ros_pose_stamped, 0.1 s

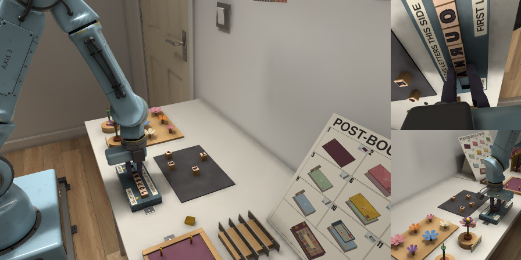R 404 27 38, -1 -1 -100, -100 1 1, 17. Camera 269 -642 549, 37 78 -49, 90 -43 -1
pose: {position: {x: 0.4040, y: 0.0267, z: 0.0384}, orientation: {x: 0.703, y: -0.711, z: 0.000, w: 0.005}}
gripper: {position: 0.0170}

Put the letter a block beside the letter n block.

pose: {position: {x: 0.4045, y: 0.0258, z: 0.0375}, orientation: {x: 0.703, y: -0.711, z: 0.001, w: 0.004}}
gripper: {position: 0.0112}
